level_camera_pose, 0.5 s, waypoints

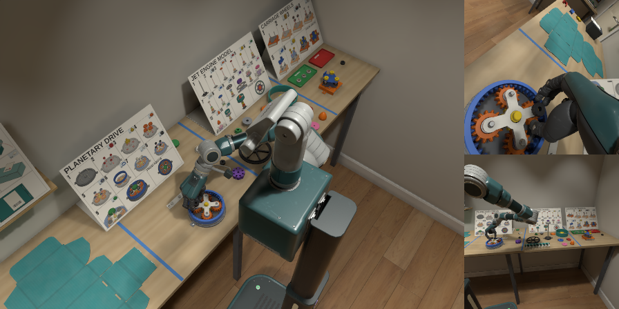R -137 1287 772, -2 100 1, -61 -1 -79, 32, tips 14 23 124, 24 71 126, 6 71 125, -10 41 62, -22 40 56. Base. Camera 1351, 0 79 61, 100 0 0
R466822443498600501439499421032t500500500i500500500m500500500r500500500l500500500 B500500500

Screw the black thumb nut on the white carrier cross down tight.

R466821443497600500460499408033t501500500r500500504l500500502
